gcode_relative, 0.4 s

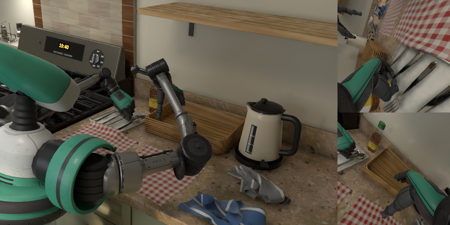R 585 -145 1076, 0 0 -100, 100 0 0, 96, tips 15 -12 123, 21 106 124, 4 106 125, -13 107 122, -28 104 102. L 695 112 926, 33 -12 -93, 34 94 0, 0, tips 18 -37 106, 19 -53 108, 6 -45 64, -10 -41 58, -22 -41 52. Base. Camera -503 -729 1638, 80 42 -42, 48 -87 4

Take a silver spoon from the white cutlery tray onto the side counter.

T2 G91 G1 X-0.7 Y0.7 Z14.5 A0.0 B0.0 C0.0 S0.3
T2 M100 (ring) 0.1 -2.1 -0.7
